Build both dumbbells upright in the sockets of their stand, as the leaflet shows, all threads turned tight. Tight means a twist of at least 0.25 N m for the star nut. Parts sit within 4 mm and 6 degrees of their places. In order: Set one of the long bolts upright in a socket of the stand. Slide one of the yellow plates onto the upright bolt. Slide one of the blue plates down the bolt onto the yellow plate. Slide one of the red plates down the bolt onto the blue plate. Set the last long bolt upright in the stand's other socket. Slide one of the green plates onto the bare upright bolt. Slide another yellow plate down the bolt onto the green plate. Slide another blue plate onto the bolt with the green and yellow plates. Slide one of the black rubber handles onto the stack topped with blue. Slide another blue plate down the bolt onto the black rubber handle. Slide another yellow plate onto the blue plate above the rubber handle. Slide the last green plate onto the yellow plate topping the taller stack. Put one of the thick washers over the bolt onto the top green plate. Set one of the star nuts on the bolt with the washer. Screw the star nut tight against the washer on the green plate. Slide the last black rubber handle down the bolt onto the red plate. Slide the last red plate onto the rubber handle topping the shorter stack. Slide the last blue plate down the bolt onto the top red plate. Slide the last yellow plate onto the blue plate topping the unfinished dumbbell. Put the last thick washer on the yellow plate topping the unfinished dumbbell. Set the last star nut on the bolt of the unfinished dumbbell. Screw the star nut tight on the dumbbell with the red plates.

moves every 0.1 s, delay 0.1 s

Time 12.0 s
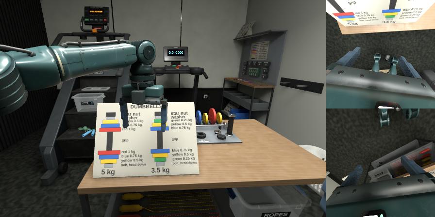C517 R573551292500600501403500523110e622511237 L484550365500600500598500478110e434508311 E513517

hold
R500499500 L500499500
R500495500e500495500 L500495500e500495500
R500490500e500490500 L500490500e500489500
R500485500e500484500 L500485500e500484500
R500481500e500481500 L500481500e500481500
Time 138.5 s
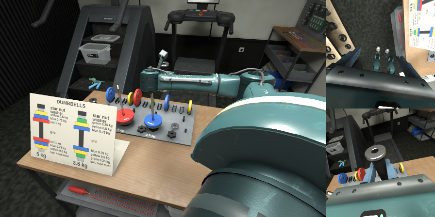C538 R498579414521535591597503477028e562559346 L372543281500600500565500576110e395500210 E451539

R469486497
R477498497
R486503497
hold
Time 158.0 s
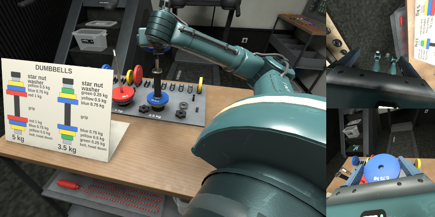C538 R493544401490542590600503509097e568549345 L372543280500600500565500576110e396500210 E451539

R500503499
R500503498
R500503498501500500500
R500503499
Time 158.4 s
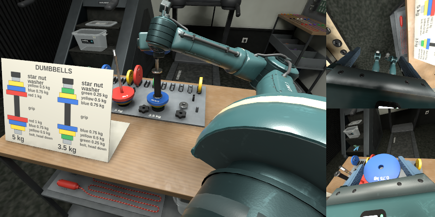C538 R493546401490540591599503510097e569549345 L372543280500600500565500576110e396500210 E451539

R501503499
R500504499
R500504499
R500504499
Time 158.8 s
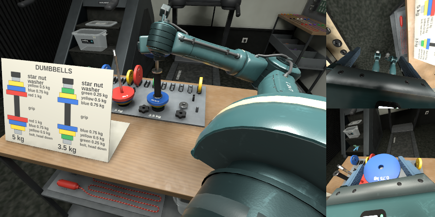C538 R493549401490540591599503510097e570549344 L372543280500600500565500576110e396500210 E451539

R500502499
R500500499
hold
hold
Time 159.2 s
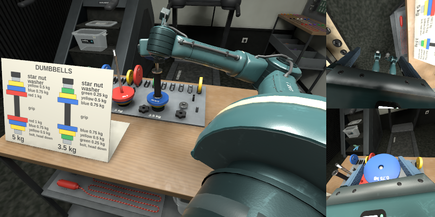C538 R493551401490540591599503510097e571549344 L372543280500600500565500576110e396500210 E451539

hold
R500505499
R500514499
R500524499
R500528499
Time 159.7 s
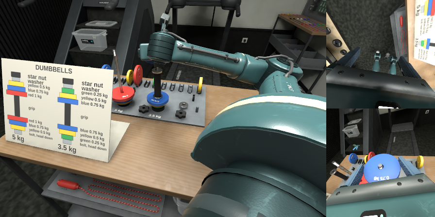C538 R493555401490540591599503510097e571549344 L372543280500600500565500576110e396500210 E451539

R500524499
R500516499
R501507499
hold
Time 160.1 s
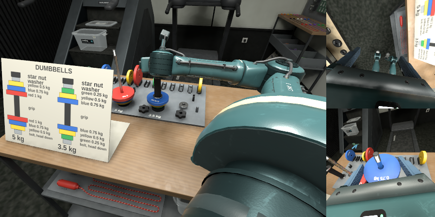C538 R492565401490540591599502510097e573550343 L372543280500600500565500576110e396500210 E451539

hold
hold
R500499499500500500513
hold
hold
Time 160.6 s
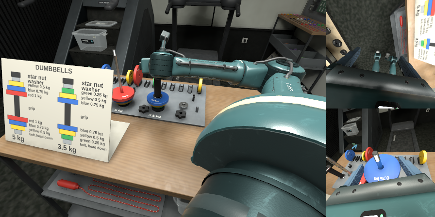C538 R493564401490540591599503510103e573550343 L372543281500600501565500576110e396500210 E451539

hold
hold
hold
R500498496
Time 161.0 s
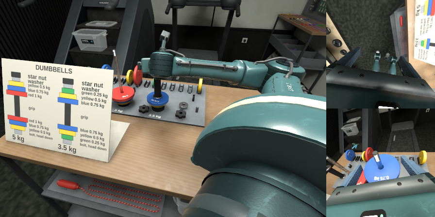C538 R493565401490540591599503510110e573550343 L372543281500600501565500576110e396500210 E451539

R501493490
R502487482
R502483476
R504482478498503502500
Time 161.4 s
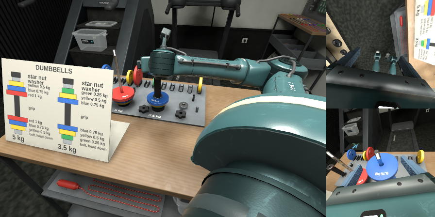C538 R493561395490540591599503510110e573549343 L372543281500600501565500576110e395500210 E451539

R506483487493508505500
R511484501490514510500
R518485518489518514500
R525488531489520516500
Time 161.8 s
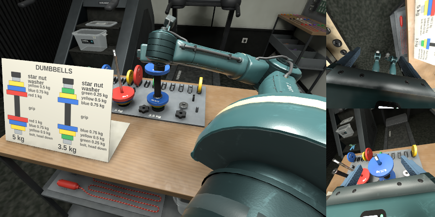C538 R497554392497548587599513496110e571549344 L372543281500600501565500576110e396500210 E451539

R530493538490521518500
R533499540491522518500
R536505539491523518500
R536511536491524519500e505495498
